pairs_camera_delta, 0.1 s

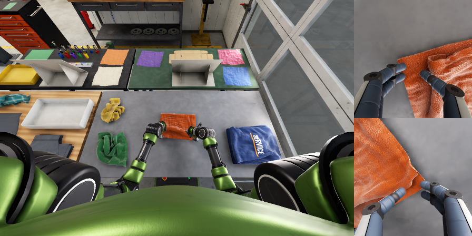R 114 139 947, 0 38 93, 81 54 -22, 30, tips 0 -24 146, 12 23 146, -12 23 147. L -113 121 976, 0 47 88, 36 -82 44, 29, tips 0 24 145, 12 -23 147, -12 -23 147. Base. Head 0 62. Camera 1747, 0 -47 -88

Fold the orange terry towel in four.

R: position x=+0 y=+5 z=-3 rotation rx=-2.1 ry=-3.8 rz=-9.3 grip=+1 thumb thumb_x=+0 thumb_y=+0 thumb_z=+0 index index_x=+0 index_y=+0 index_z=+0 middle middle_x=+0 middle_y=+0 middle_z=+0 | L: position x=+0 y=+0 z=+0 grip=+1 thumb thumb_x=+0 thumb_y=+0 thumb_z=+0 index index_x=+0 index_y=-1 index_z=+0 middle middle_x=+0 middle_y=+0 middle_z=+0 | base forward=+0 left=+0 turn_left=+0.0 | head pan=+0.2 tilt=+0.0
